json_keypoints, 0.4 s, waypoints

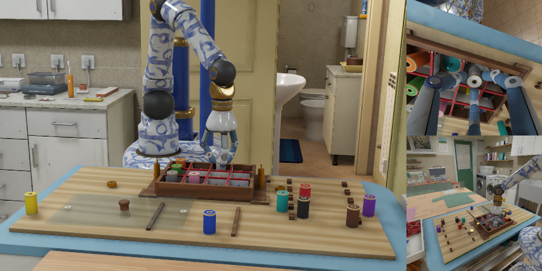R 326 251 73, 0 0 -100, 21 98 0, 32, tips 0 -24 146, 22 13 146, -20 12 146. Base. Camera 1690 409 501, -96 -15 -25, -15 99 1
{"arm": {"points": [326.5, 251.3, 193.2, 320.9, 225.6, 73.2, 332.0, 276.8, 73.2], "thumb": [0.0, -23.9, 146.3], "index": [21.5, 12.6, 146.2], "middle": [-20.5, 12.0, 146.5]}, "base": [0.0, 0.0, 0.000]}

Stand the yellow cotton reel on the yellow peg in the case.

{"arm": {"points": [353.2, 215.0, 226.1, 346.6, 185.1, 106.1, 359.6, 244.7, 106.1], "thumb": [0.0, -28.0, 146.3], "index": [24.1, 14.2, 146.2], "middle": [-24.1, 14.2, 146.5]}, "base": [-0.1, 0.0, 0.000]}
